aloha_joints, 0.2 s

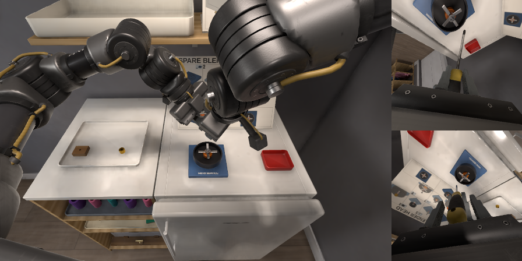R joints 128 -3 -103 118 -68 -2 149, 466 29 259, 49 12 -86, -79 47 -38, 60. L joints 86 32 -70 110 -67 13 44, 490 40 224, -4 -67 -74, 79 -48 39, 26. Torso joints 742. Base. Head 12 46. Camera 129 17 588, 67 14 -73, 21 -98 0
[1.493, 0.561, -1.213, 1.915, -1.168, 0.233, 0.763, 0.24, 2.236, -0.047, -1.799, 2.067, -1.191, -0.038, 2.595, 0.55, 0.742, 0.000, 0.000, 0.000, 0.208, 0.811]

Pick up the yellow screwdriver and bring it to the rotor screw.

[1.493, 0.562, -1.212, 1.916, -1.168, 0.233, 0.764, 0.01, 2.227, -0.047, -1.805, 2.065, -1.189, -0.049, 2.593, 0.55, 0.742, 0.000, 0.000, 0.000, 0.206, 0.811]
